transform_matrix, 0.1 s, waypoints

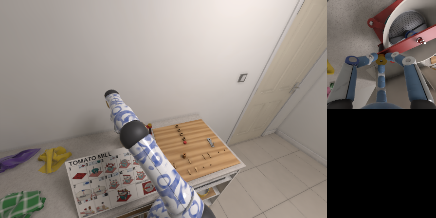R 602 237 1090, -1 1 -100, -87 -50 0, 21, tips 0 -18 145, 15 10 146, -17 9 146. Base. Camera 24 125 1621, 78 -24 -57, -30 -96 0
matrix: 0.500 -0.866 -0.006 0.602 -0.866 -0.500 0.005 0.237 -0.008 0.002 -1.000 1.090; gripper: 0.021; thumb: 0.000 -0.018 0.145; index: 0.015 0.010 0.146; middle: -0.017 0.009 0.146
base: 0.000 0.000 0.000

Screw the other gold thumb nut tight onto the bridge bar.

matrix: 0.593 -0.805 -0.006 0.602 -0.805 -0.593 0.005 0.237 -0.008 0.002 -1.000 1.088; gripper: 0.022; thumb: 0.000 -0.019 0.145; index: 0.016 0.010 0.146; middle: -0.018 0.010 0.146
